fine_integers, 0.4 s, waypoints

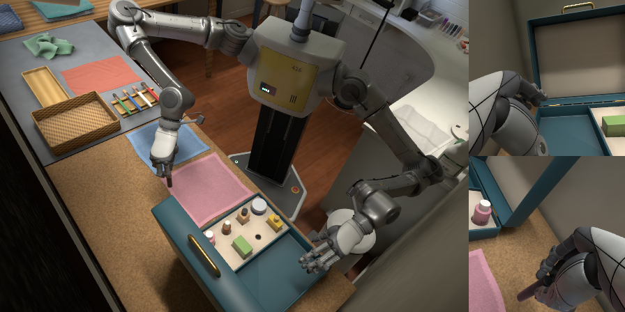R 608 -172 165, 0 0 -100, 98 20 0, 7, tips 17 38 134, 26 63 135, 7 61 135, -12 47 60. L 615 324 151, 27 -54 -80, -94 5 -34, 104, tips 9 10 133, 25 -112 135, 6 -113 135, -11 -113 131. Base. Camera 1119 235 1016, -61 -23 -76, -46 88 11
60834,-17180,16541,19841,24333,-53,736,1658,3848,13394,2618,6307,13474,710,6101,13494,-1151,4662,6032,61532,32400,15105,18519,-21513,9188,10370,876,1001,13306,2488,-11243,13486,650,-11260,13531,-1133,-11327,13128,0,0,0

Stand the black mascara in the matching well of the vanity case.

60338,-2341,18796,16969,26409,46,0,1655,5143,12916,2465,5718,13294,672,5530,13224,-1105,4611,6021,61540,32453,15081,18511,-21504,9196,10370,875,1001,13306,2488,-11243,13486,650,-11260,13530,-1133,-11327,13128,4,6,1
